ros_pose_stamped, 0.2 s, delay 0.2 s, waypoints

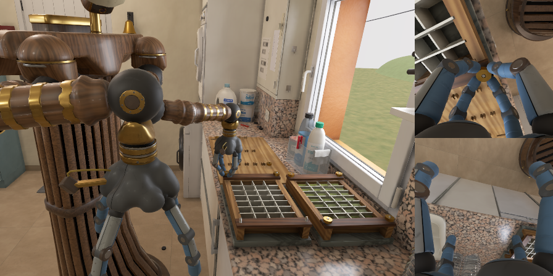R 615 -469 323, 0 0 -100, 0 100 0, 195, tips 0 -110 179, 109 0 179, 0 109 179, -109 0 179. L 487 265 112, 0 0 -100, -58 -81 0, 24, tips 0 22 179, 22 0 179, 0 -22 179, -22 0 178. Base. Camera 895 -788 697, -41 84 -35, 89 45 4
right_pose: {position: {x: 0.6153, y: -0.4692, z: 0.3232}, orientation: {x: 0.000, y: -1.000, z: -0.001, w: 0.001}}
right_gripper: {position: 0.1954}
right_thumb: {thumb_x: 0.0000, thumb_y: -0.1096, thumb_z: 0.1789}
right_index: {index_x: 0.1094, index_y: 0.0000, index_z: 0.1790}
right_middle: {middle_x: 0.0000, middle_y: 0.1094, middle_z: 0.1790}
right_ring: {ring_x: -0.1094, ring_y: 0.0000, ring_z: 0.1790}
left_pose: {position: {x: 0.4872, y: 0.2649, z: 0.1120}, orientation: {x: -0.952, y: 0.306, z: -0.001, w: 0.002}}
left_gripper: {position: 0.0245}
left_thumb: {thumb_x: 0.0000, thumb_y: 0.0219, thumb_z: 0.1785}
left_index: {index_x: 0.0223, index_y: 0.0000, index_z: 0.1789}
left_middle: {middle_x: 0.0000, middle_y: -0.0221, middle_z: 0.1791}
left_ring: {ring_x: -0.0219, ring_y: 0.0001, ring_z: 0.1785}
base: {forward: 0.0000, left: 0.0000, turn_left: 0.000}

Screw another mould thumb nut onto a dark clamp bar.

right_pose: {position: {x: 0.6148, y: -0.4698, z: 0.3231}, orientation: {x: 0.000, y: -1.000, z: 0.000, w: 0.000}}
left_pose: {position: {x: 0.4875, y: 0.2648, z: 0.1115}, orientation: {x: -0.763, y: 0.647, z: 0.002, w: -0.001}}
left_gripper: {position: 0.0094}
left_thumb: {thumb_x: 0.0000, thumb_y: 0.0126, thumb_z: 0.1739}
left_index: {index_x: 0.0081, index_y: 0.0012, index_z: 0.1718}
left_middle: {middle_x: 0.0000, middle_y: -0.0058, middle_z: 0.1708}
left_ring: {ring_x: -0.0069, ring_y: -0.0007, ring_z: 0.1705}
base: {forward: -0.0001, left: 0.0003, turn_left: 0.000}
